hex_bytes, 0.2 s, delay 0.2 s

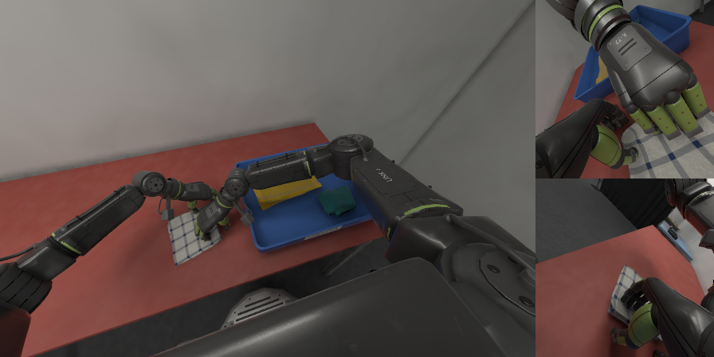R -171 591 240, -3 100 -1, -88 -3 -48, 47, tips 15 14 124, 21 77 125, 4 76 125, -12 76 122, -28 77 109. L -224 591 331, -2 100 -1, -88 -3 -48, 44, tips 15 -17 125, 21 -78 126, 4 -76 125, -13 -76 122, -28 -80 110. Base. Camera 607, 0 78 62, 100 0 0

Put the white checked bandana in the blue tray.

8018247FF800800800A578008138028007F48008007DE8008007E08007FF7DA80080181D800800800800B098017E280080082980180081E800800820800800812800800800800
